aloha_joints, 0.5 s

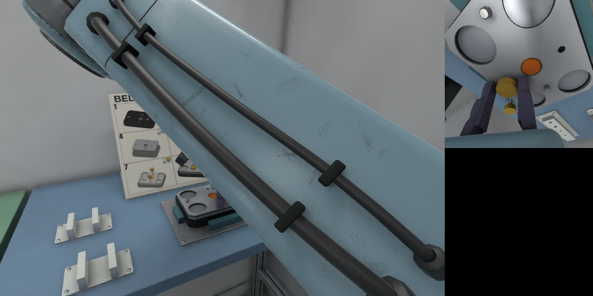R joints -30 58 -59 100 39 70 44, 586 -58 57, -1 1 -100, 90 -43 -1, 32. Torso joints 539. Base. Camera 135 170 361, 83 -43 -34, -46 -89 1
[-0.518, 1.011, -1.032, 1.739, 0.677, 1.219, 0.775, 0.44, 0.539, 0.000, 0.000, 0.000]

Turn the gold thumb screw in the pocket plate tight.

[-0.409, 0.858, -0.749, 1.754, 0.493, 0.995, -0.063, 0.44, 0.539, 0.000, 0.000, 0.000]
